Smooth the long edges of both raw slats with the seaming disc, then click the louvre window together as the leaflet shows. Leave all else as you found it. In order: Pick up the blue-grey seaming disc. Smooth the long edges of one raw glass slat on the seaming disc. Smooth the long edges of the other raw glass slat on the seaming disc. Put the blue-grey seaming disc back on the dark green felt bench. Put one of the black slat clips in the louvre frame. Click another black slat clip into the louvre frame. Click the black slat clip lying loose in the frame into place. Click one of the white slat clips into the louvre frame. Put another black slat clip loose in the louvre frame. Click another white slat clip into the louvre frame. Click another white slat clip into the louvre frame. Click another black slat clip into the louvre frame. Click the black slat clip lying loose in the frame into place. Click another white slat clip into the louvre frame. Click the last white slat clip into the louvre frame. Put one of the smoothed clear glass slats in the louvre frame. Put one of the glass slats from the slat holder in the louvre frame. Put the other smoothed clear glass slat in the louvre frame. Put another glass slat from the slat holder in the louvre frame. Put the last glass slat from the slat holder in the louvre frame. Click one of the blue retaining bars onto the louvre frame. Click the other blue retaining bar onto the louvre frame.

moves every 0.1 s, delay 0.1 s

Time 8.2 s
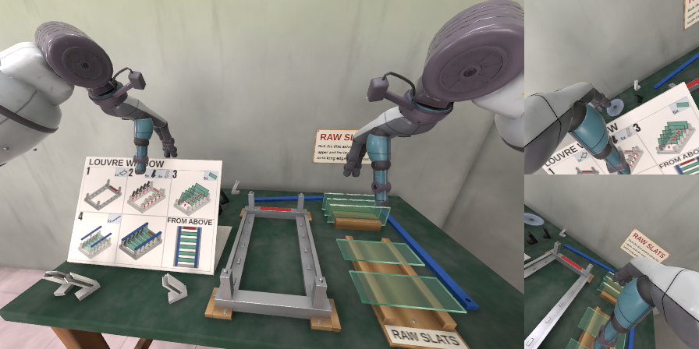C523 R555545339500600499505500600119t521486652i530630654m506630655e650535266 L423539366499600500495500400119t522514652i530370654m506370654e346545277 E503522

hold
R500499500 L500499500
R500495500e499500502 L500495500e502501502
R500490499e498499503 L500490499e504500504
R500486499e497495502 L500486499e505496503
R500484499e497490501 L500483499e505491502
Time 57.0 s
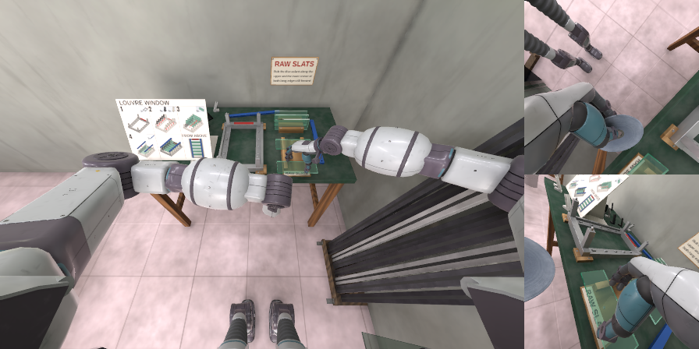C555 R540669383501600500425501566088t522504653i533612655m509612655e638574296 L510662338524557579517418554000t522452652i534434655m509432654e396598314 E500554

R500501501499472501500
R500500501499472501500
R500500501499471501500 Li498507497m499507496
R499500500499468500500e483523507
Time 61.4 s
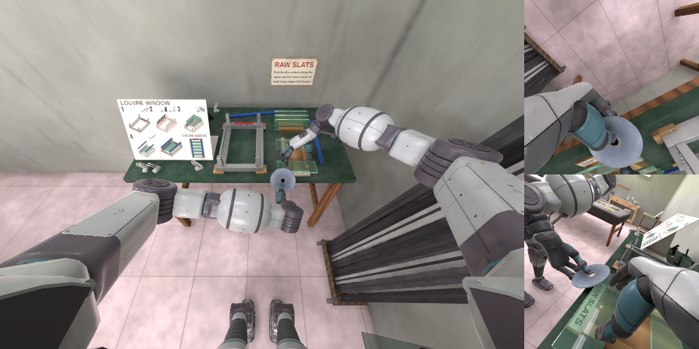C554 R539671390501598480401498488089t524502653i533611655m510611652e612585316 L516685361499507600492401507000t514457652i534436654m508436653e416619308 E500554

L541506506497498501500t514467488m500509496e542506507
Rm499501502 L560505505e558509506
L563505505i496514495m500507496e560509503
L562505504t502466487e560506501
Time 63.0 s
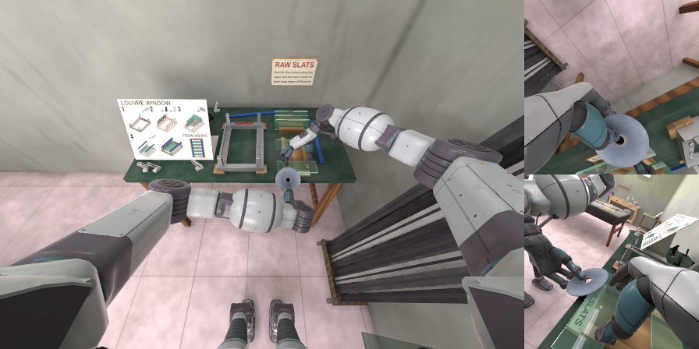C554 R539671390500598480401498487090t524501653i533611655m510611652e612585317 L534685362497507600492401506003t525459654i534434655m508437653e432622309 E500554

L544506504e543502502
L501506505e500498503
L460506506e459495502
L439506506t504465486e441492501
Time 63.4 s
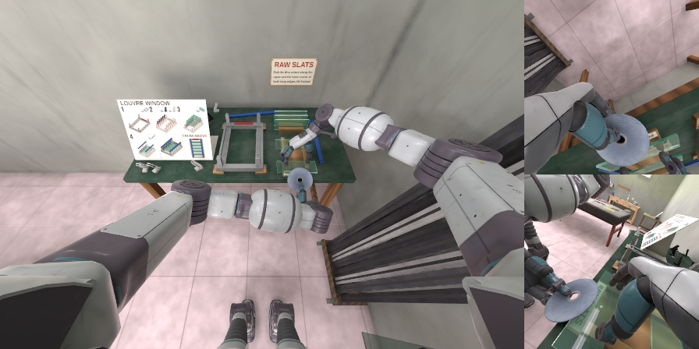C554 R539671390500598480401498487089t524502653i533611655m510612653e611585317 L540685362497507600492401507001t521458653i533435654m508437653e440623309 E500554

L436506506e440490499
L437506507e441488497
L455507506t514466487
L498506505
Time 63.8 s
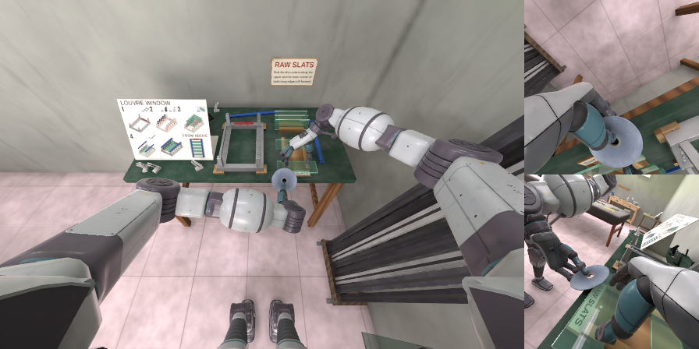C554 R539671390500598480401498488090t524501653i533611655m510611652e613585316 L516685362499507600492401507001t514456652i533435654m508436653e414618308 E500554

L538506505
L558506505
L562506506
L561507504e560505502
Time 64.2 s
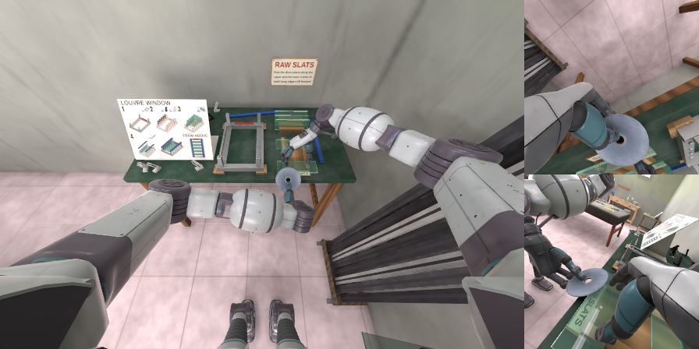C554 R539671390500598480401498488090t524501653i533611655m510611652e612585316 L534685362498506600492401506002t525458654i533434655m508437653e432622309 E500554

L544507503
L502506504t500464485m500505497
L462507505
L440507506
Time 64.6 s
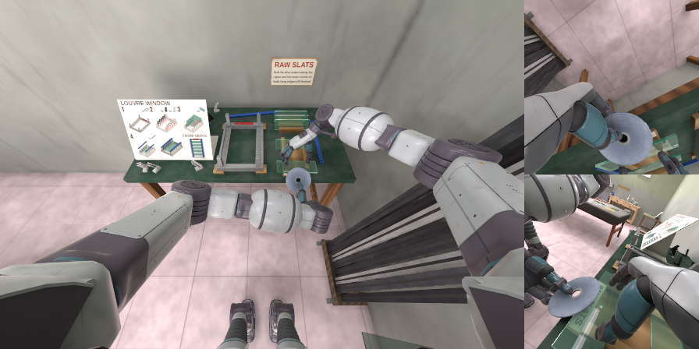C554 R539671390500598480401498488089t524502653i533611655m510612652e612585317 L538685362497507600492401506001t521458653i533434655m508437653e435623309 E500554

L436506506
L436506506e440487498
L446507506e451487497
L468507506t515467487m499508496
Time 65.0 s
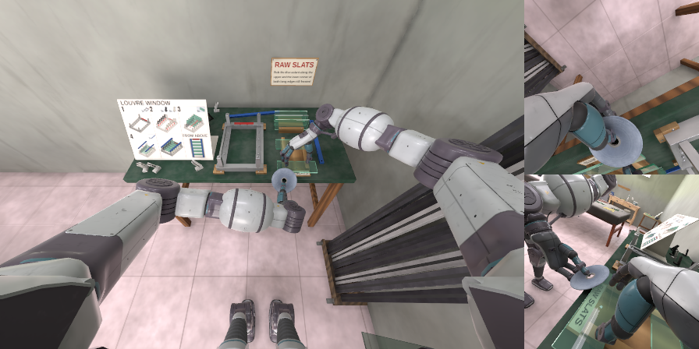C554 R539671390500598480401498488090t524501653i533611655m510611652e612585317 L515685362499507600492401507001t514456652i533434655m509435653e413618308 E500554

hold
L497506505
Lt517466486
L506506505
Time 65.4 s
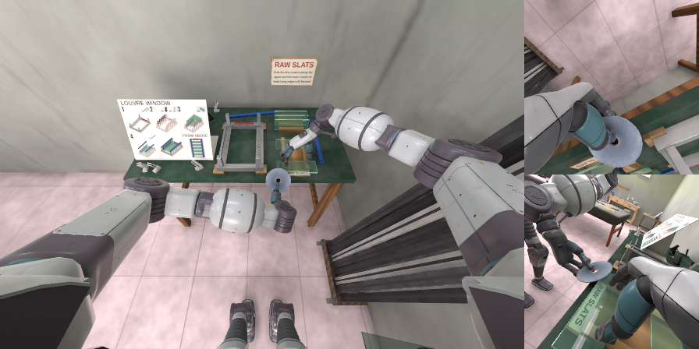C554 R539671390500598480401498488090t524501653i533611655m510611652e612585317 L512685362499507600492401507000t514456652i533434655m508435653e410618308 E500554

L527507505
L549507505
L560506506m500506497
L563506505
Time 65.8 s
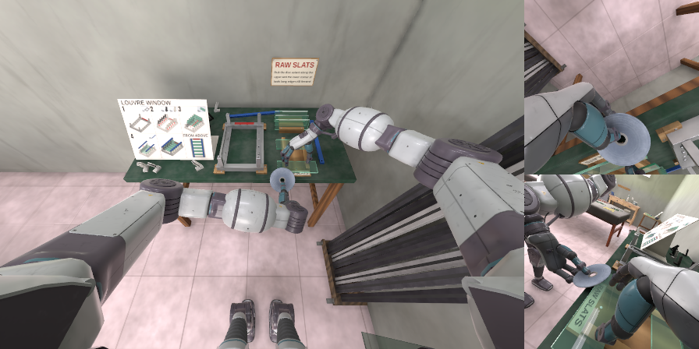C554 R540671390500598480401498488090t524500653i533611655m510610652e613585317 L525685362498506600492401506002t527458654i533434655m508437653e420620309 E500554

L562507504t501464485e559505503
L543507504
L500505505
L461506505
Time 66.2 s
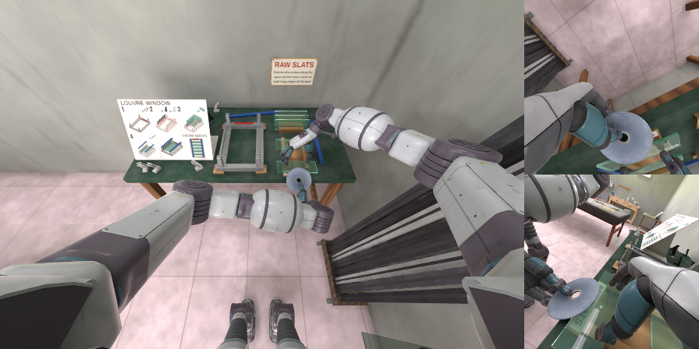C554 R539671390500598480401498487090t524501653i533611655m510611652e612585317 L543685362497507600492401506002t527458654i533434655m509437653e441623309 E500554

L440506506t501465485
L437507505
L437507506e440487497
L455507505t512466486e458489498
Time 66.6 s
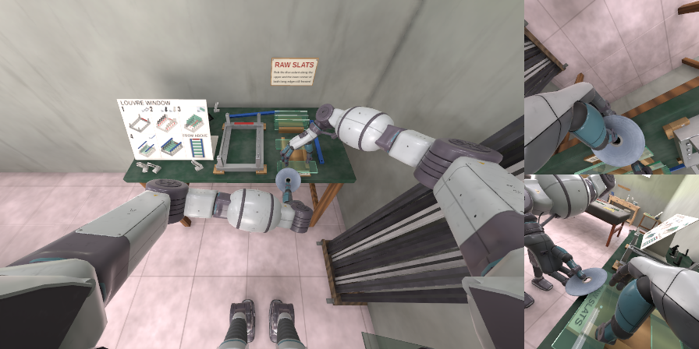C554 R539671390500598480401498488090t524501653i533611655m510611652e613585316 L523684362498507600492401507001t516456652i533434655m509435653e424621309 E500554

L497507506e499498502
L538507505
L559506505
L563506505
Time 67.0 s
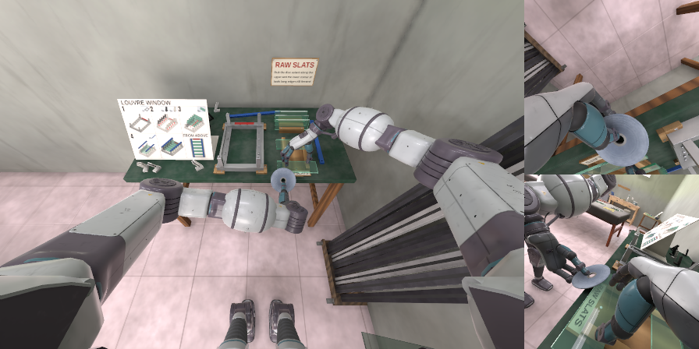C554 R540671390500598480401498488090t524500653i533611655m510610652e613585317 L528684362498506600492401506002t524457653i533433655m509436653e426621309 E500554

L562507504
L542507504
L499506504
L460506505e460493504
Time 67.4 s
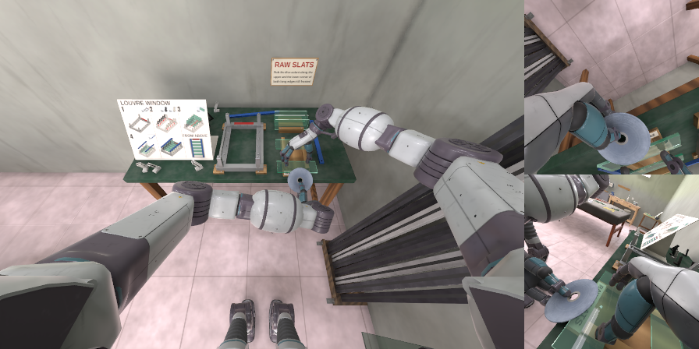C554 R539671390500598480401498488089t524501653i533611655m510611652e612585317 L543685362497507600492401506001t524457653i533434655m509436653e440623309 E500554

L440506506e442490503
L437506506e440489500
L437507506e441489496
L455507506e458491497
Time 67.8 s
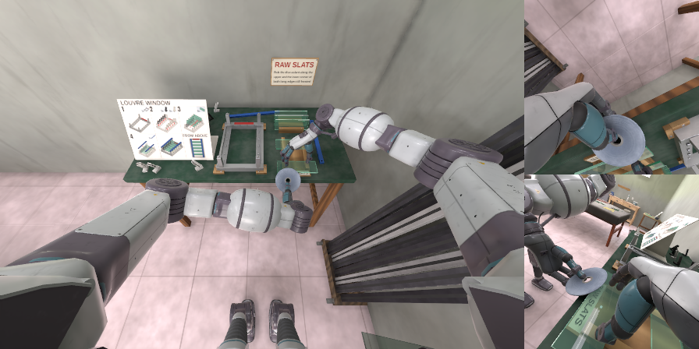C554 R539671390500598480401498488090t524501653i533611655m510611652e613585316 L523684361499507600492401507001t518456653i533434655m509435653e424621309 E500554

L497507506e500499501
L538507505
L559506505
L563506505m499505498
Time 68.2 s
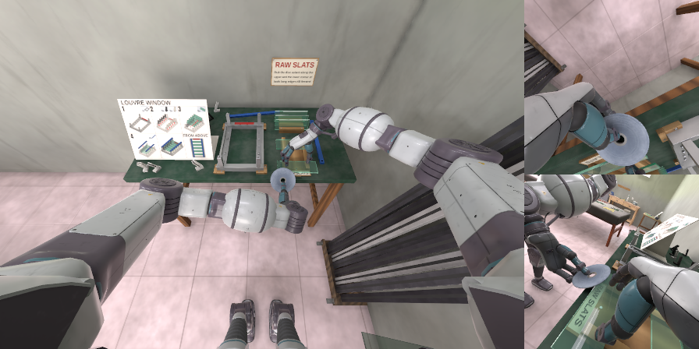C554 R540671390500598480401498488090t524501653i533611655m510610652e613585317 L528684362498506600492401506002t524457653i533433655m509436653e426621309 E500554

L561507504
L542507504
L500506504
L461506505t502465485m500504498e461493504
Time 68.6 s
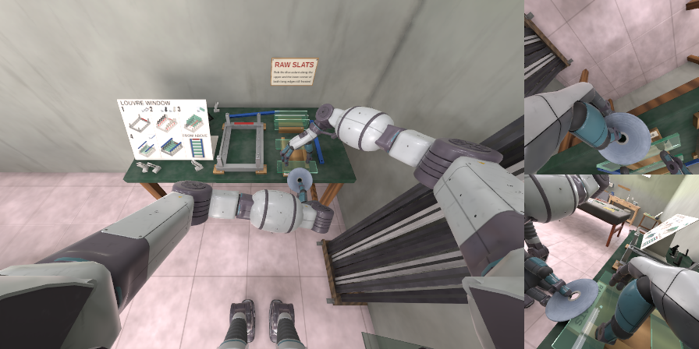C554 R539671390500598480401498488090t524501653i533611655m510611652e612585317 L543685362497507600492401506001t525457653i533434655m508437654e440623309 E500554

L440506506
L437506506
L437507506
L454507505t513466486m500507496
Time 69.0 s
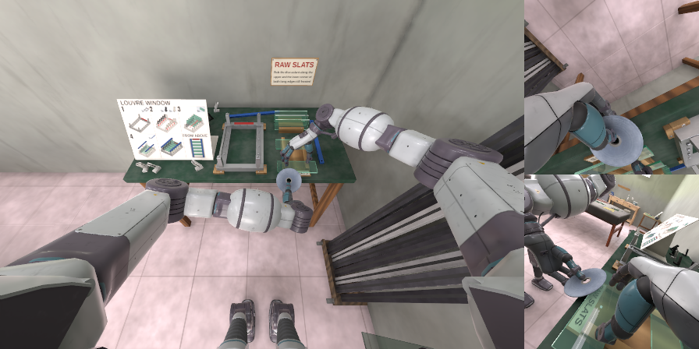C554 R539671390500598480401498488090t524501653i533611655m510611652e612585316 L520684361499507600492401507001t515455652i533434655m508435654e418620308 E500554

L497507505
L538507505e539506506
L559507505t515466486m499508496
L563506506t509465485m499506497
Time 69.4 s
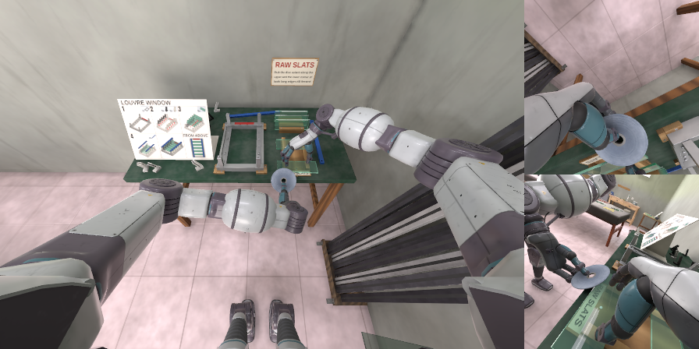C554 R540671390500598480401498488090t524500653i533611655m510610652e613585316 L528684362498506600492401506002t524457653i533433655m509437653e426621309 E500554

L562507504
L543507504t501464485m499504498
L501507504
L462506505t496464485
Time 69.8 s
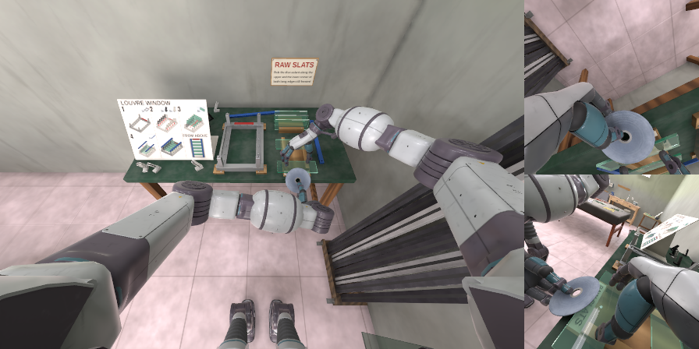C554 R539671390500598480401498488090t524501653i533611655m510611652e612585317 L544685362496506600492400506002t531458654i533433655m508437653e442623309 E500554

L441507506e441490503
L437507507e439487501
L437507506e440487498
R504526497 L454507505t514466486i497515494
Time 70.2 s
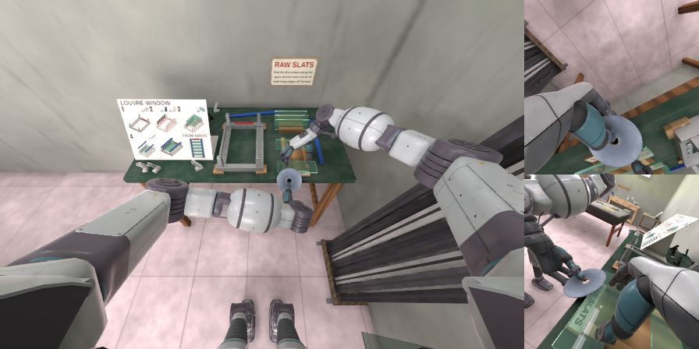C554 R539671390500598480401498488090t524501653i533611655m510611652e613585316 L523684362499507600492401507000t514455652i533434655m508435654e424621309 E500554

L497507505
L538506506
L559506506
L563506506
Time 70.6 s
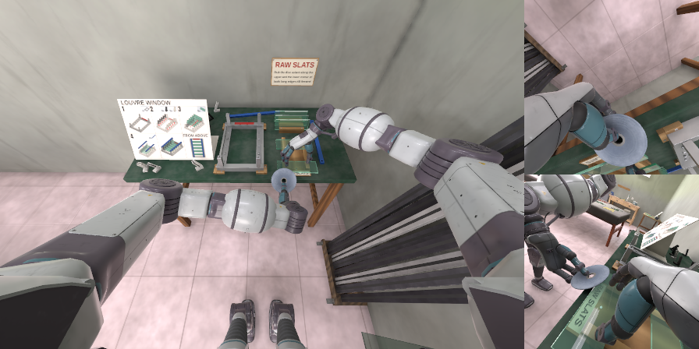C554 R540671390500598480401498488090t524500653i533611655m510610652e613585316 L525684362499507600492401506001t521456653i534433655m508436654e420620309 E500554

L561507504e560505502
L542506503
L500505504
L460507505
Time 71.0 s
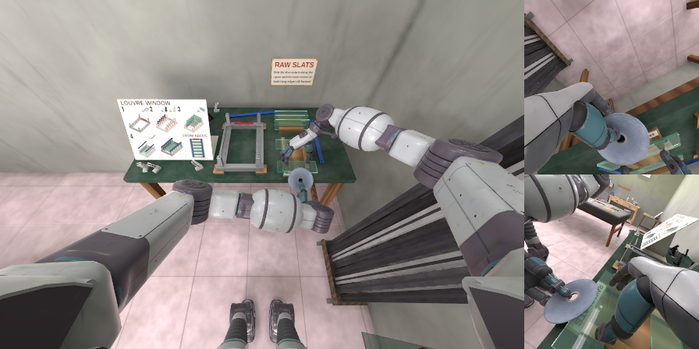C554 R539671390500598480401498488090t524501653i533611655m510611652e612585317 L544684362497506600492401506001t524457653i534433655m508436654e442623310 E500554

L440507506
L436507506
L437507506e442488497
L447506505e452487497
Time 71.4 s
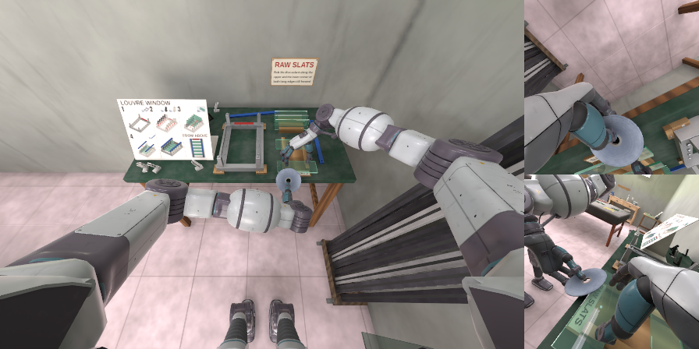C554 R540671390500598480401498488090t524501653i533611655m510611652e613585316 L520685362499507600492401507001t516455652i534433655m508435654e418620308 E500554

L468506505t514466486
hold
hold
L523507505
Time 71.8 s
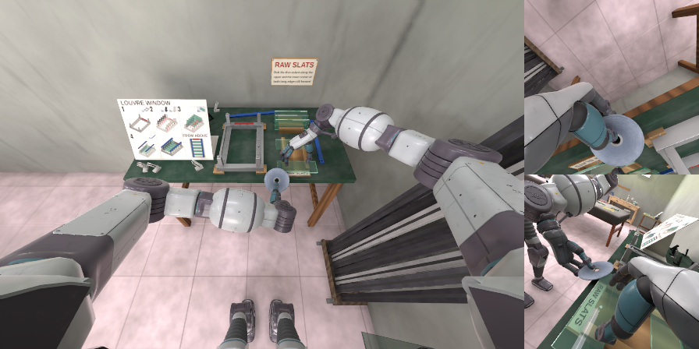C554 R539671390500598480401498488090t524501653i533611655m510611652e612585316 L512685362499507600492401507001t519456653i534434655m508435654e411618308 E500554

L545507505
L561506505
L561506505
L563506504t499464485m500504498e560506504
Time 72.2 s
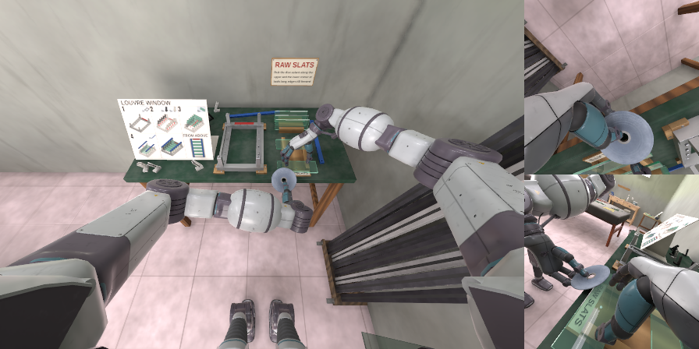C554 R539671390500598480401498488090t524501653i533611655m510610652e612585317 L532685362497506600492401506002t530457653i534433655m508436654e430622309 E500554

L554507504e551503502
L516507504e513499502
L472506505t496464485e469495502
L443507506e443492503
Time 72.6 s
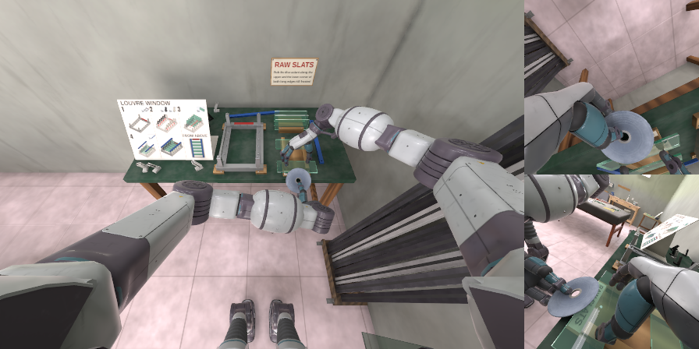C554 R539671390500598480401498488089t524502653i533611655m510612653e611585317 L539684362496506600492400506001t524457653i534433655m509436654e437623310 E500554

L437507506e438490500
L437507505e440489497
L445506506e448488496
L481507505497500502500t513467486m499507496
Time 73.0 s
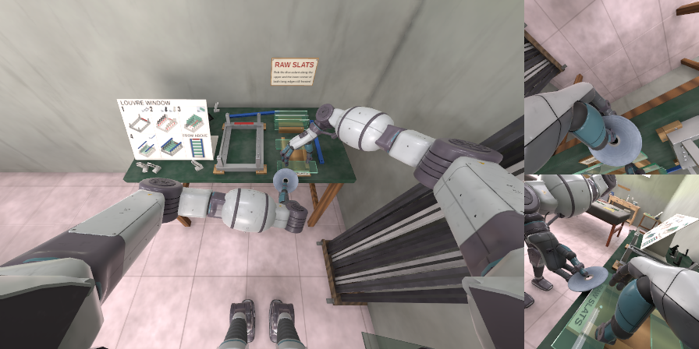C554 R539671390500598480401498488090t524501653i533611655m510611652e612585317 L517685362499507600492401507000t514455652i534434655m509434655e415619308 E500554

L520507505497500503500
L546506505497501504500t514466486
L552505506497501505500
L553506505496502505500t504465485m500504498
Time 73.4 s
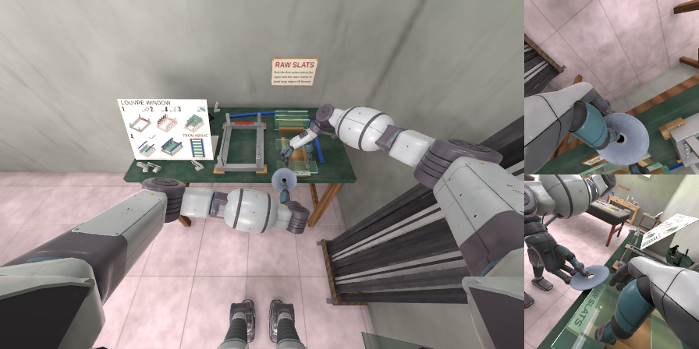C554 R539671390500598480401498488090t524501653i533611655m510610652e612585317 L529685362500506600496400506002t527457653i534433655m508436653e427621310 E500554

L552507504496502504500
L552507505496503504500e551500504
L553507504496503504500t496464485i497515494
L554506505495504504500
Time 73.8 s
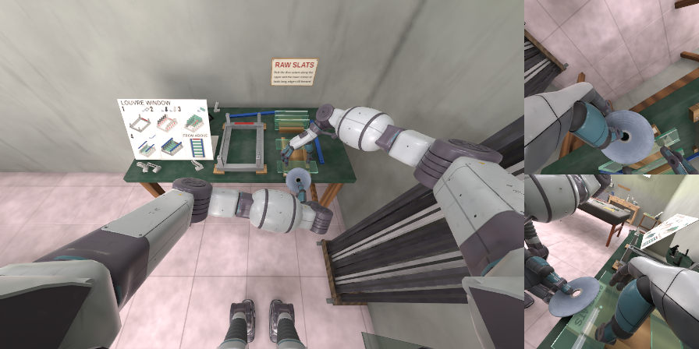C554 R540671390500598480401498488090t524501653i533611655m510610652e613585317 L549684362502505600500400505002t531457653i534433655m509437653e448622311 E500554

L546507504495504504500t494464485m500503499e539509488
L509507505e502511489
L468508504t493464485i497513495
L443507506496502502500
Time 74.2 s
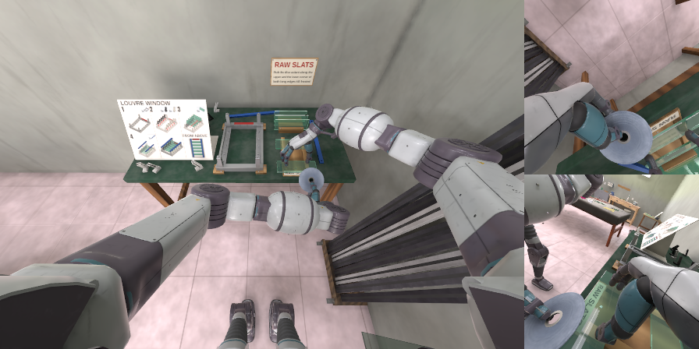C554 R539671391500598480401498488089t524502653i533611655m509611652e612585317 L556684362504506600503400506001t526457653i534433654m509437653e455625308 E500554

L438508505
L438507505
L446507505t510467486i497514495m499506497
L484507505t513467486m499507496
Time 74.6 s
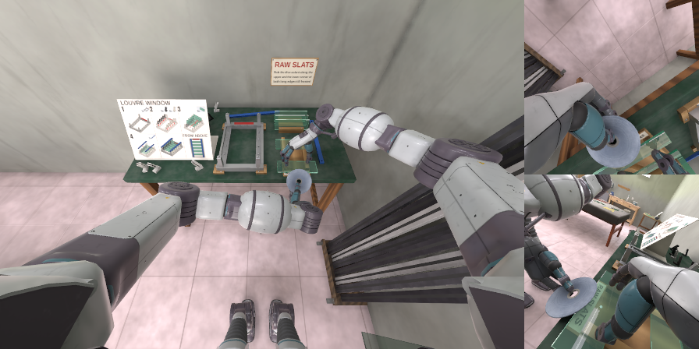C554 R539671390500598480401498488090t524501653i533611655m510611652e612585317 L531685362507507600503400507000t512454651i535433655m509434655e427623308 E500554

L527506505t515467487
L556505505
L563505506e564503501
L563506504e565501499
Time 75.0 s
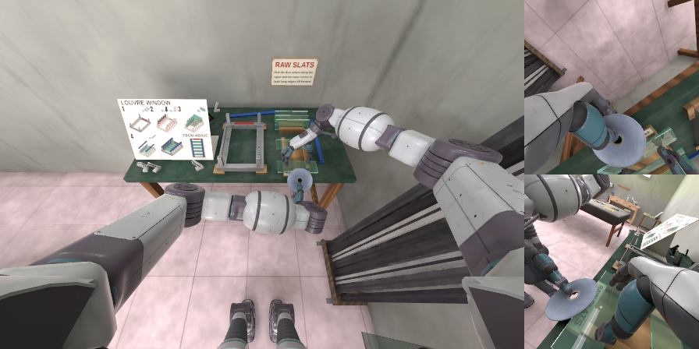C554 R540671390500598480401498488090t524501653i533611655m510610652e613585316 L544685362506506600503400506002t522456653i536431655m509436654e436624308 E500554

L554506504i495517494m499503499e554508489
L515507504e512514486
L471507504
L443507505
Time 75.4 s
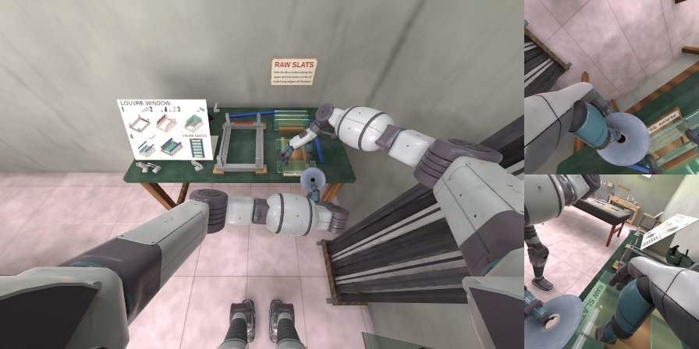C554 R539671390500598480401498488089t524502653i533611655m510612653e612585317 L554684362505507600503400506002t520457653i536432655m508436654e449628304 E500554

L437507505
L437507505
L445507506t514466486m500506497
L484507506
